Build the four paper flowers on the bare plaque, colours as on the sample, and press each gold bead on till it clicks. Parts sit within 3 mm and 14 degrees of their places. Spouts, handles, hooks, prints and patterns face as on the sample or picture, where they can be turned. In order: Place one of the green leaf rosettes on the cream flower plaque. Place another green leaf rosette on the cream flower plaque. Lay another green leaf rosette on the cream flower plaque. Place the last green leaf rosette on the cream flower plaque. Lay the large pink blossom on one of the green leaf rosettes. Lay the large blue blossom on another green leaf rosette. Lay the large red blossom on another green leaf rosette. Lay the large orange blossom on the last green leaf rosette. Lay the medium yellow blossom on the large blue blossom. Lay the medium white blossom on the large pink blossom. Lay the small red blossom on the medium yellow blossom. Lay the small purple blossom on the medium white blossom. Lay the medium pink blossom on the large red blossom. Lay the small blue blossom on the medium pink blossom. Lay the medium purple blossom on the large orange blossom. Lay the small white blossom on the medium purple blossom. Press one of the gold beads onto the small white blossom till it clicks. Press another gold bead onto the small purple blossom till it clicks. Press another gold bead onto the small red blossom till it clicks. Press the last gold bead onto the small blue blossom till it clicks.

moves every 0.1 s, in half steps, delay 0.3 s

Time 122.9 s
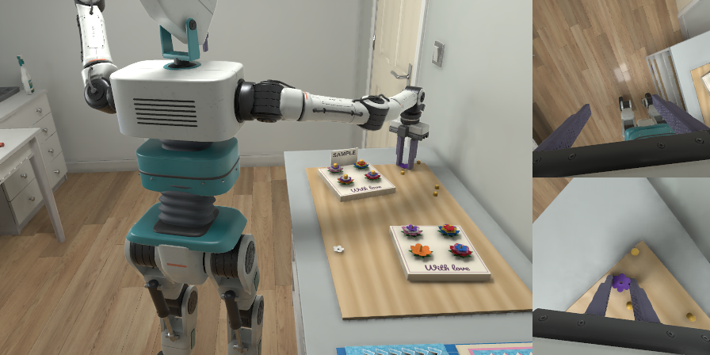C528 R623677600502600502564500423036e573603541 L430573634500600500597500476128e369524595

R474472419500512500500
R469480404500510500500
R466482398499510502500
R465484399501512503500
R465484399501512503500
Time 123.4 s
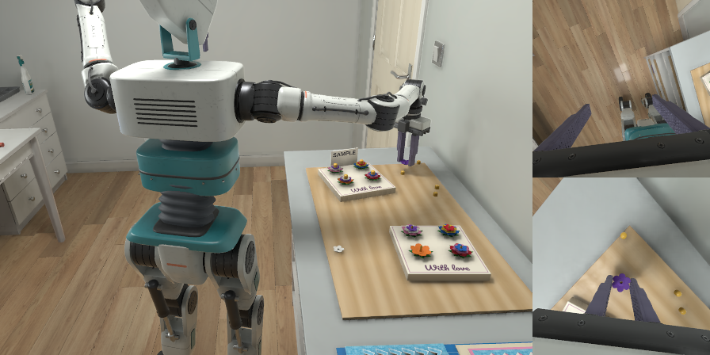C528 R619668586503600502559500419036e577594517 L430573634500600500597500476128e369524595

R466484398499510502500e469420420
R466484398499510502500e461430425
R467484400501512503500e455436431
R472486411501512503500
R477488426499510502500
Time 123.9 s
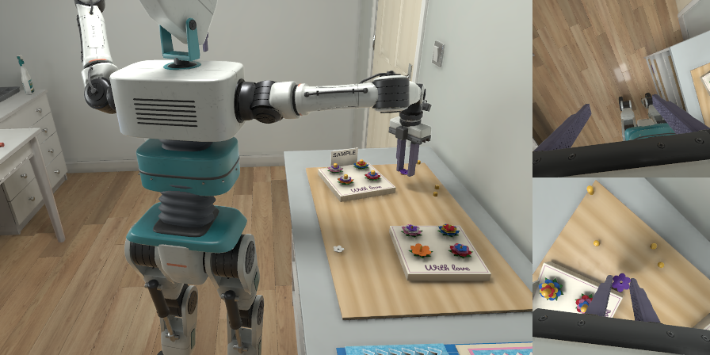C528 R609663558504600502550499414036e570571493 L430573634500600500597500476128e369524595

R483492447499510502500
R489494468499508502500
R495498485
hold
hold
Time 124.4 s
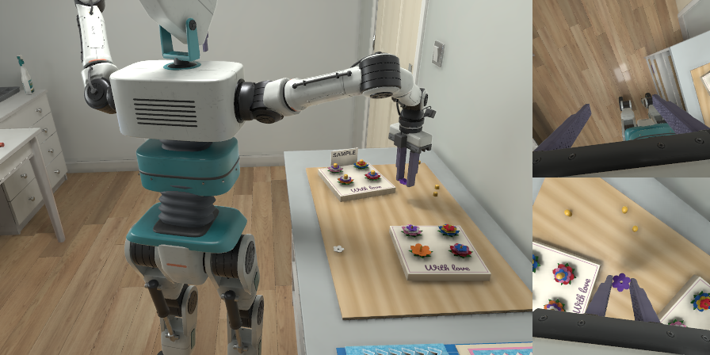C528 R603660538503600502541500409036e560560481 L430573634500600500597500476128e369524595

hold
B500500499
B500500497
B500500495
B500500493
B500500490
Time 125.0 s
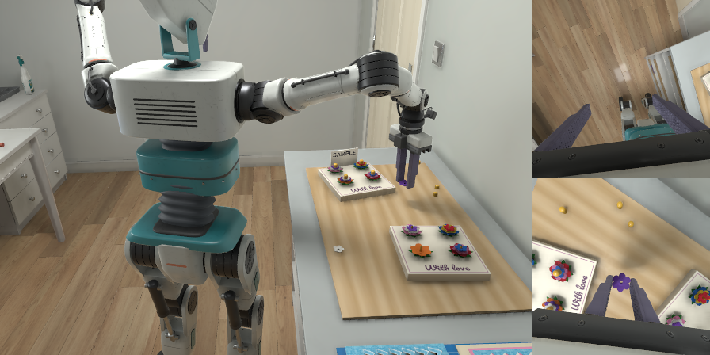C528 R602660536503600501540500408036e560560481 L430573634500600500597500476128e369524595

B500500488
B500500486
B500500485
B500500484
B500500484
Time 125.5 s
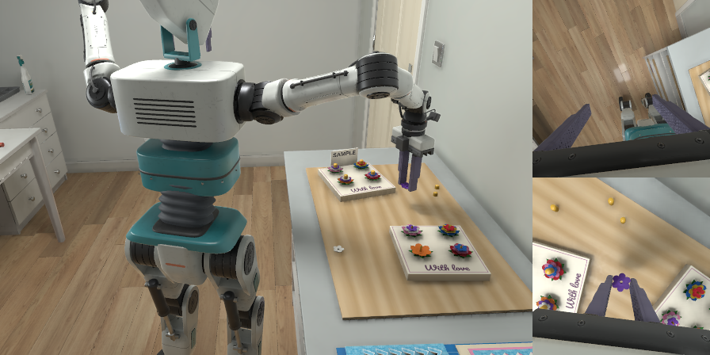C528 R603660530503600501537500407036e558560476 L434573635500600500596500473128e372524598

B500500484
B500500484
B500500485
B500500487
B500500488
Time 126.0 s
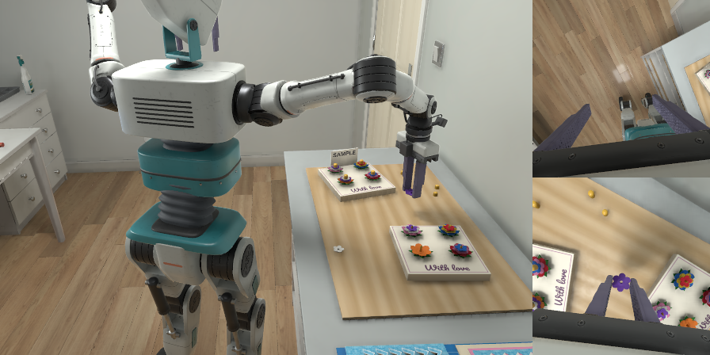C528 R603660520503600501531500405036e554560469 L441573635500600500594500467128e377524602

B500500490
B500500493
B500500496
B500500497
B500500492
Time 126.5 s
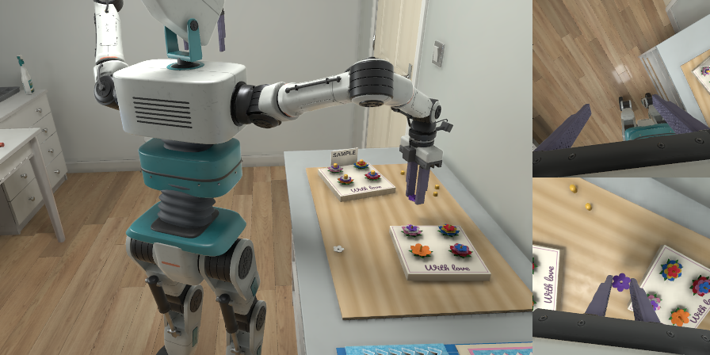C528 R602660512503600501526500404036e552560464 L446573634500600500593500462128e380524604

B500500477
R500500496 L503500499 B500500460
B500500447
B500500441
R500500500500502500500 B500500441
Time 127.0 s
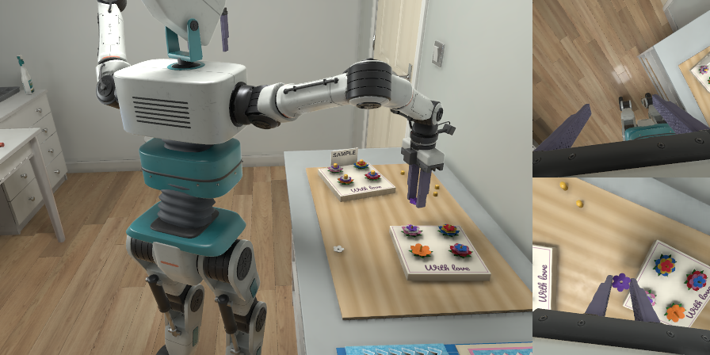C528 R601660504503600501521500402036e547560456 L452573634500600500591500458128e386524608

L500500500 B500500448
B500500461
B500500479
R501500503
R501500505500498500500 L496500502
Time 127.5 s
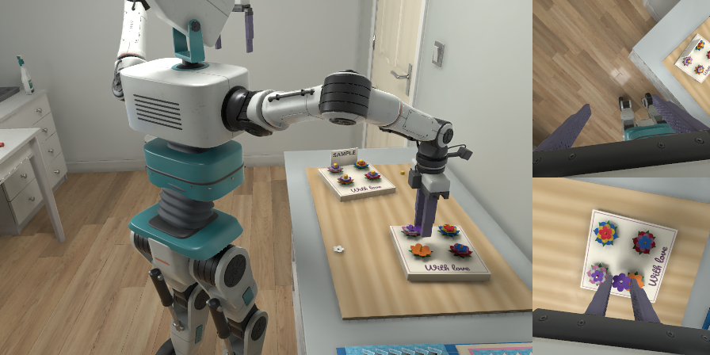C528 R593660469503600500499500400036e531560435 L475573628500600500580500440128e404524617

R501500503
hold
hold
hold
hold
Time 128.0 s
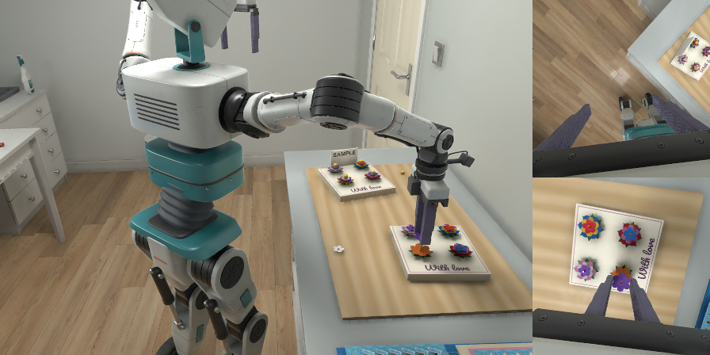C528 R592660467503600500498500400036e531560434 L477573628500600500578500438128e405524618

R501508498500504500500
R502514497500506500500
R503514499
R500508500
R500504500
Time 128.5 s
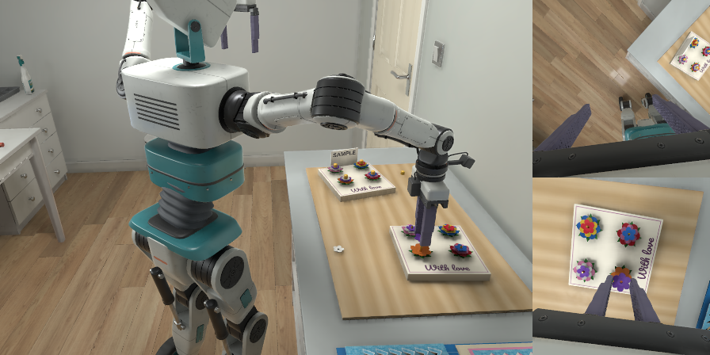C528 R593662466503600500496500400036e531561434 L477573628500600500578500438128e405524618

hold
R500500500
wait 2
R500504500
R499508502
R497510501
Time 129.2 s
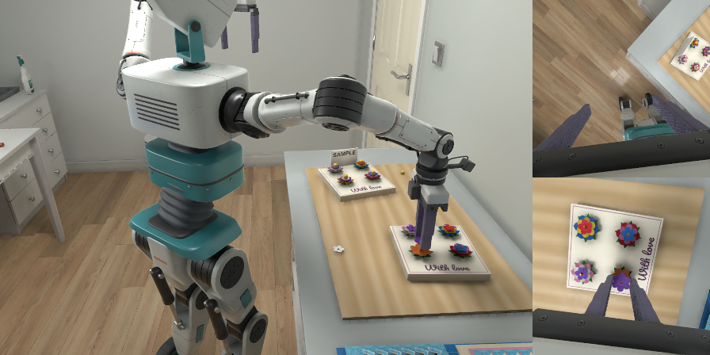C528 R593663466503600500496500400036e532561435 L477573628500600500578500438128e405524618

R498510499
R500510500
R502512501
R500514500
R500516500500500500506
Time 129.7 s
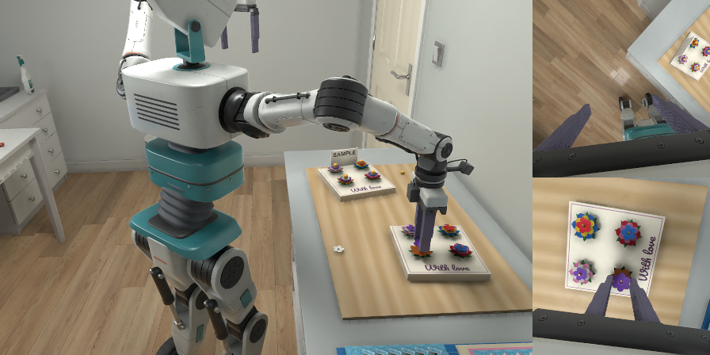C528 R592665466503600500496500400036e532562435 L477573628500600500578500438128e405524618

hold
R501504498
hold
R500498500
R499484502
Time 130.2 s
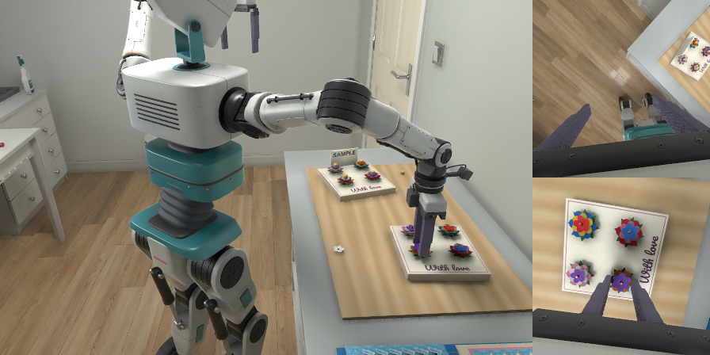C528 R593668466503600500496500400042e534562435 L477573628500600500578500438128e405524618

R493472503500502500500
R470472507499508502500
R441482516500512504492
R421498522500516507500e469478493
R409512527500516507500e471480494
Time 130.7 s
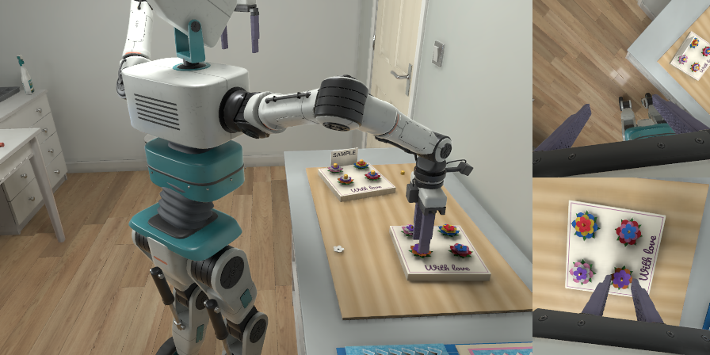C528 R590664467503600500493500400042e531560435 L477573628500600500578500438128e405524618

R406520528500516507500
R405524527502516508500
R404524528503516507500
R406524528503516507500
R418522523502516508500e494494499
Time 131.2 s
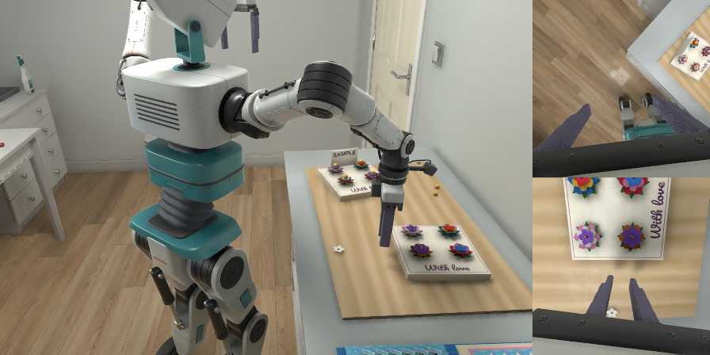C528 R565667474497600500478500402034e524553434 L477573628500600500578500438128e405525618

R432518520502514508500
R451512515503512507500
R469508509501512505500
R485508505
R495508501
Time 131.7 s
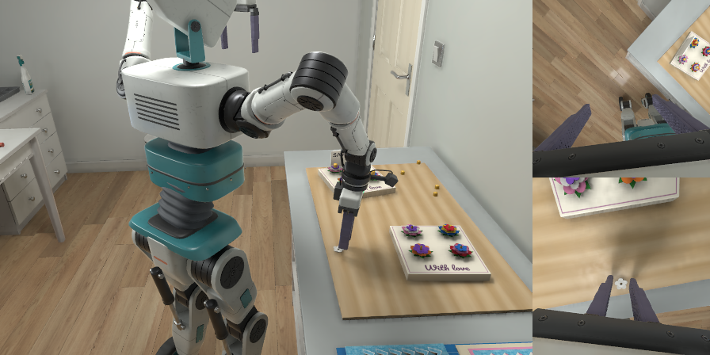C528 R545672480491600503464500407034e522550435 L477573628500600500578500438128e405524618

hold
hold
hold
R502508501
R502518501
R500520500
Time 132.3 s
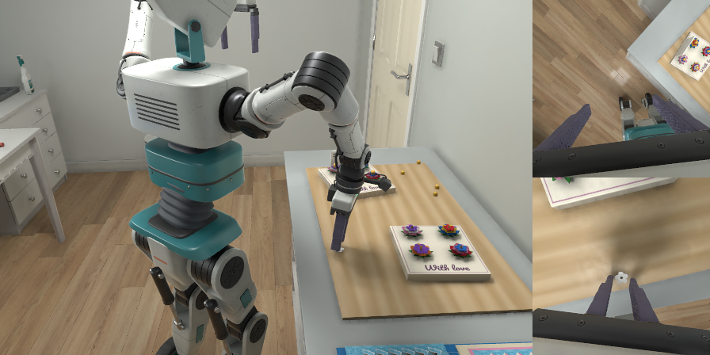C528 R543673481490599504462499408034e523551435 L477573628500600500578500438128e405524618

R500516500
R500510500
hold
hold
R500500500500500500494
